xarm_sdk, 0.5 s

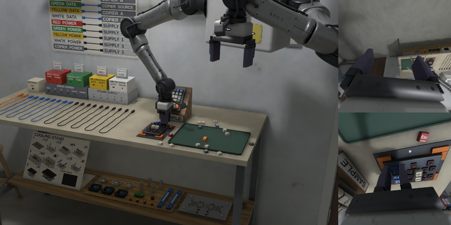R 39 -392 49, 0 0 -100, 95 30 0, 22. L 523 225 538, 0 0 -100, 0 -100 0, 94. Base. Camera 1516 783 800, -74 -58 -35, -62 79 1
right.set_servo_cartesian([38.8, -391.7, 49.4, -179.9, -0.1, 107.8])
right.set_gripper_position(197)
left.set_servo_cartesian([523.5, 225.5, 537.6, -180.0, 0.0, 0.0])
left.set_gripper_position(850)
base.move(0.0, 0.0, 0.0)

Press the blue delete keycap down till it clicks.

right.set_servo_cartesian([54.0, -387.6, 50.4, -179.9, -0.1, 107.8])
